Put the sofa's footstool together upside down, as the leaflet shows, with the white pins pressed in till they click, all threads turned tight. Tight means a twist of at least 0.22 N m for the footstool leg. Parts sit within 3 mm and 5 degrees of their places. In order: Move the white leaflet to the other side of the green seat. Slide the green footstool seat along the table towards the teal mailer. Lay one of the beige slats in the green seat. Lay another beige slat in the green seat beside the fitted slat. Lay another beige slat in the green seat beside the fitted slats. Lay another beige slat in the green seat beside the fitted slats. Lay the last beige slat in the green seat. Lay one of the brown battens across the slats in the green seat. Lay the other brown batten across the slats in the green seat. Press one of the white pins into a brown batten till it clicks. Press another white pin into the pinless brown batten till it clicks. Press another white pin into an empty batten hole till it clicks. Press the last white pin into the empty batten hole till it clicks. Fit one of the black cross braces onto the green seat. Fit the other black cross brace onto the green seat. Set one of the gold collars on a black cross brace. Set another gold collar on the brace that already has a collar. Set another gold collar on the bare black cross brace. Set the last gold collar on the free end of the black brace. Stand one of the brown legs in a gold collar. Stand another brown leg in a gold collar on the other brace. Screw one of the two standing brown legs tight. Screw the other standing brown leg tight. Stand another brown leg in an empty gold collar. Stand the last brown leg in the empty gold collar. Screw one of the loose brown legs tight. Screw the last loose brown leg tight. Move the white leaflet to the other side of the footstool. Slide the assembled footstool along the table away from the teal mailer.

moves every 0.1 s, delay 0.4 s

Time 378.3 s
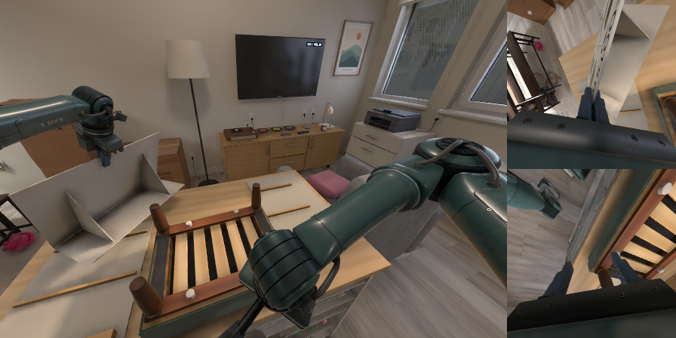C531 R512602291504596526411491546071e575536308 L379568366459590513587543476003e391524283

R483517501503482497500 L490497462499481498500
R483517501504482497500 L490497463499482498500
R483517502504482498500 L491497466500483499500
R483517502503482498500 L493497473500487499500
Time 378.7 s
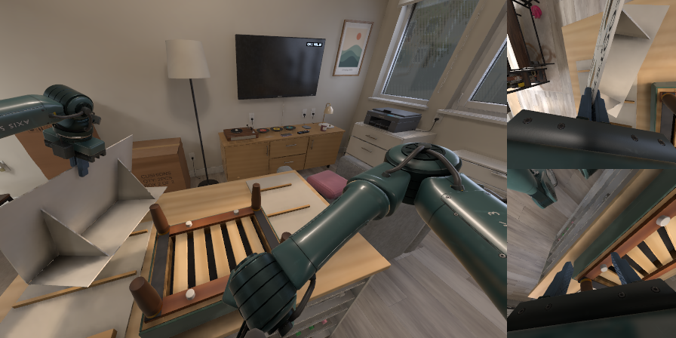C531 R505610291499595532402492520071e567539309 L375568350460592501592540502003e383525274

R483517501503482498500 L495498482500491499500
R483520501503482498500 L498499491500495500500
R484523501503484498500
R490525501502490499500
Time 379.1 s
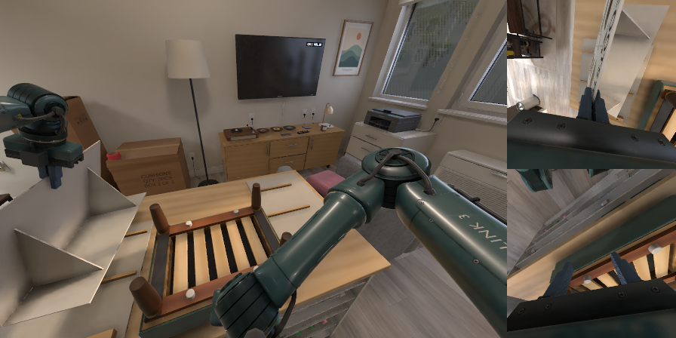C531 R497617292494593536400496493071e560541310 L371567335463593491589538525003e378527266

R496524500501495500500
R499516500
hold
hold
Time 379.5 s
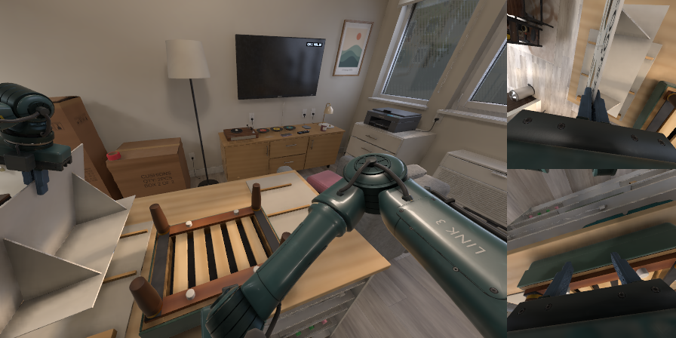C531 R491625293489592538404501471071e554544309 L370567331465593489588537531003e377528265

hold
hold
hold
L500500500
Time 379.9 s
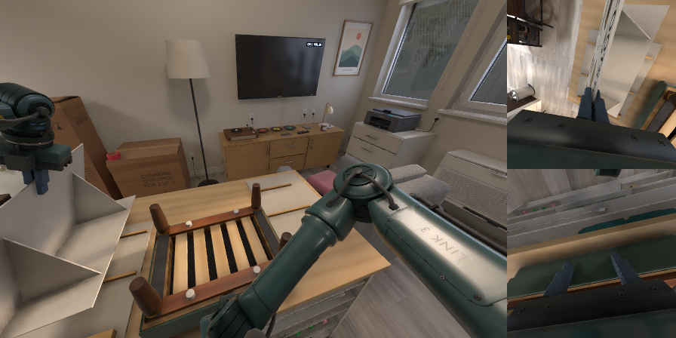C531 R490632293488592538406501467071e553548309 L370567331465593489588537531003e377528265

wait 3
R499500501505500501500
R499501502510500503500
R498501503514500505500
R498501504517500506500
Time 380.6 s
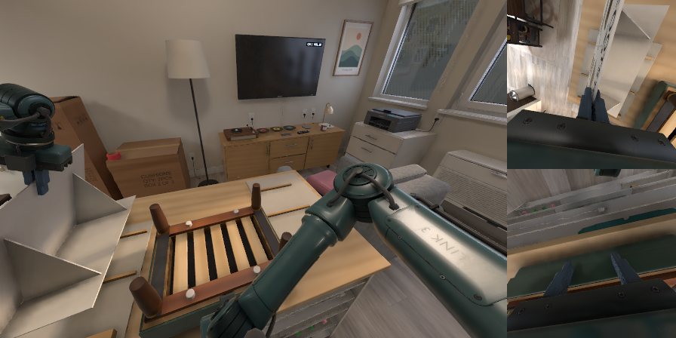C531 R490632293488592538406501467071e553548309 L370567332465593489588537531003e377528265

R498502504518500506500
R499501504517500506500
R498500506514500505500
R497500509510500504500
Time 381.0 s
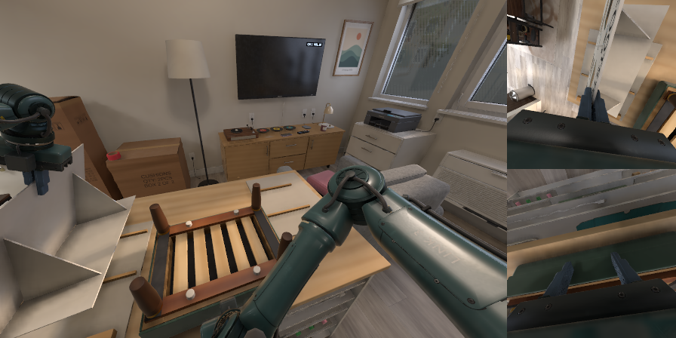C531 R490632294484586549406501467071e550549309 L370567332465593489588537531003e377528265

R496500512506500502500
R496500514
R494499520 L500499500499500500500
R492499527502500501500
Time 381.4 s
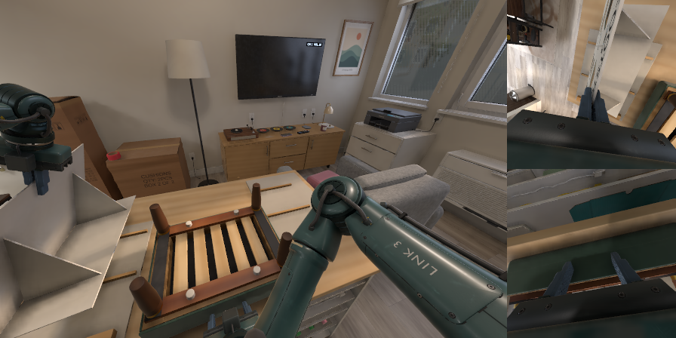C531 R488632296477569569406501467071e542554307 L370567332465593489588537531003e377528265

R491499531505500502500
R490499529508501502500 L500501502
R488499529510501503500
R486499533511501504500
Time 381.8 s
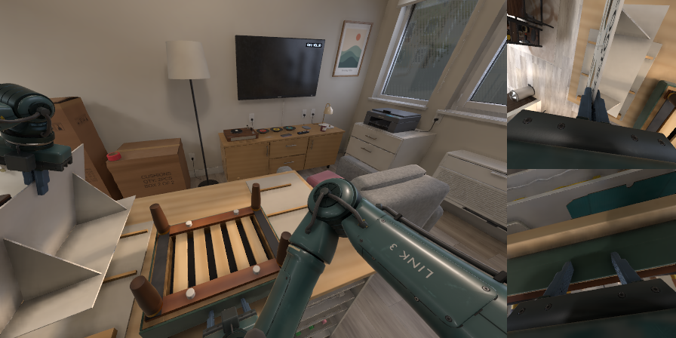C530 R487632298476567570406501467071e541554307 L370566332465593488588537531003e377528266

R485499538509502503500
R484499541506502502500
R484499542
R485499542503502501500
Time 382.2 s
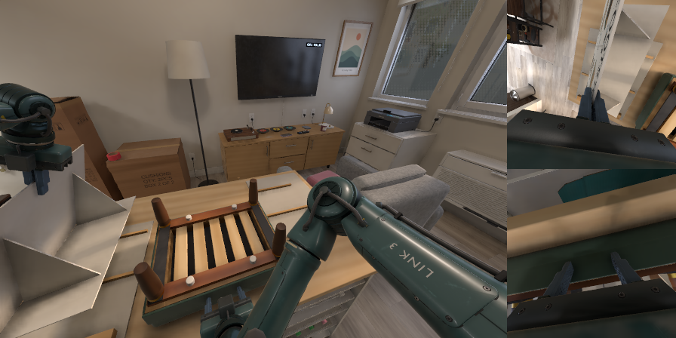C531 R484632306475562574406501467071e541554307 L370567332465593488588537530003e377528266

R485499542
R485498542502502500500
R485497542501502500500e501502500
R485497542501502500500e505511500
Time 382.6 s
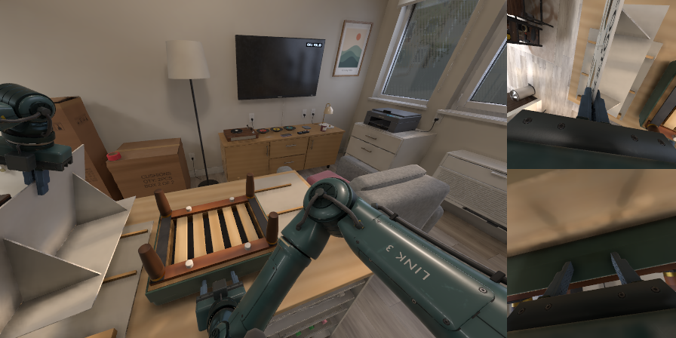C531 R478632317474555579405501468071e539554307 L370567332465593488588537530003e377528266

R486498542e505510500
R487499542502502500500
R487498541
R487498540
